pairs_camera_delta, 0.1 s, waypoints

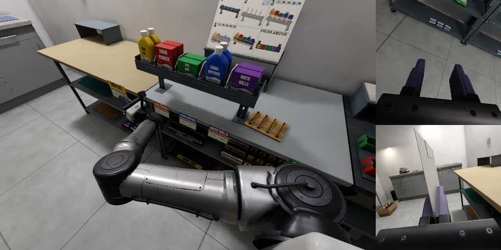R -297 -117 694, -79 -60 11, 54 -60 60, 0. L -245 954 -164, -37 90 -23, -93 -34 15, 44. Base. Head -69 46. Camera 1350, 0 -70 -72

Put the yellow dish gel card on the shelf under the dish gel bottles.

R: position x=+7 y=-10 z=+8 grip=+1 | L: position x=+0 y=+0 z=+0 rotation rx=+0.3 ry=-0.2 rz=+0.6 | base forward=+0 left=+0 turn_left=+0.0 | head pan=+0.1 tilt=+0.0
